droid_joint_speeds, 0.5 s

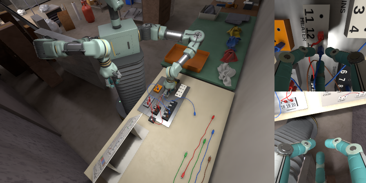R joints 126 30 -104 105 -93 106 -53, 436 -119 402, 0 0 -100, 0 -100 0, 23, tips 0 -19 146, 17 9 147, -17 10 147. L joints 92 55 -119 119 -122 76 115, 399 273 82, -2 -4 -100, 33 94 -4, 24, tips 0 20 147, 17 -10 147, -17 -10 146. Torso joints 439. Base. Camera 946 -56 947, -59 8 -80, 27 96 -10

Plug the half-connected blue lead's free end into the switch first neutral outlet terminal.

[0.00, 0.00, 0.00, 0.00, 0.00, 0.00, 0.00, 0.84, 0.000, 0.000, 0.000, 0.000, 0.000, 0.000, 0.000, 0.000, 0.000, 0.29, 0.03, 0.00, 0.09, 0.18, 0.18, -0.51, 0.84, 0.000, 0.000, 0.000, 0.000, 0.000, 0.000, 0.000, 0.000, 0.000, 0.000, 0.000, 0.000, 0.000]
